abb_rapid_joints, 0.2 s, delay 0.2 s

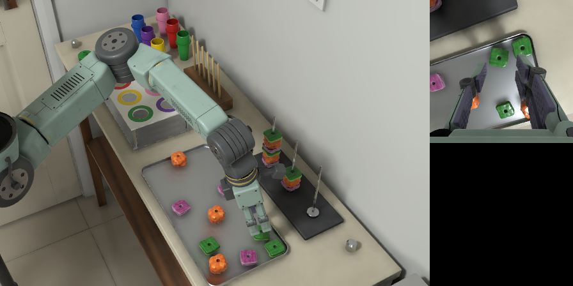R joints -37 105 86 109 88 83 -66, 727 -159 79, 24 -3 -97, -13 -99 0, 44. Torso joints 604. Base. Camera 421 -857 1049, 21 68 -70, 95 -30 -1
MoveAbsJ [-37.0,104.7,86.3,108.9,87.9,82.8,-65.6], vmax, fine, tool0;
g_MoveTo 44.4;
Set_torso [604.0];
Set_base [0.0,0.0,0.0];

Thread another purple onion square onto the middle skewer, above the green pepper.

MoveAbsJ [-33.5,104.1,86.4,113.9,88.2,81.5,-65.4], vmax, fine, tool0;
Set_base [0.0,0.1,0.0];
